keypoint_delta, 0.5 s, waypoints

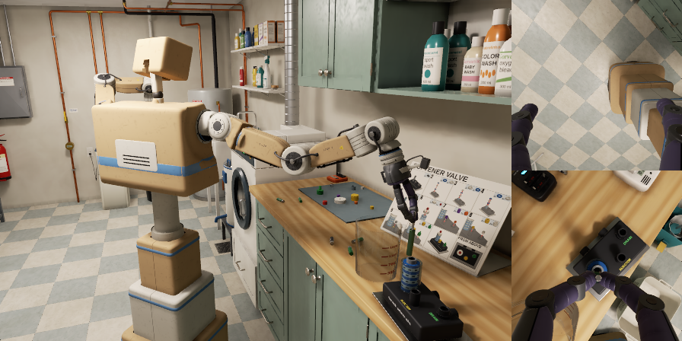R 399 382 931, 31 91 -27, -65 0 -76, 1, tips 0 -8 146, 0 9 147. L -513 366 1900, 0 100 0, 88 0 -48, 126, tips 0 75 146, 0 -74 147. Base. Camera 642, -1 26 97, 100 2 0

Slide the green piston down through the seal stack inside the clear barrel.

R483494514499499496505499502t500508496i500487494 L499501501500499501500499501 B499500499
